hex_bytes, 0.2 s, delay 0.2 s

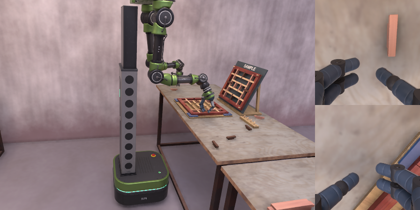R 397 602 1572, 0 100 1, -80 -1 60, 22, tips 0 -20 145, 12 20 147, -12 19 146. L 249 606 2303, 1 100 -1, 17 1 99, 22, tips 0 20 145, 12 -19 147, -12 -19 147. Base. Camera 677, 2 34 94, 100 -5 0

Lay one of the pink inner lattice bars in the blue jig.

7FD809801800800800D2A80080080080080080080080080083584181C8027FE7BFD31800800800800800800800800800800800800
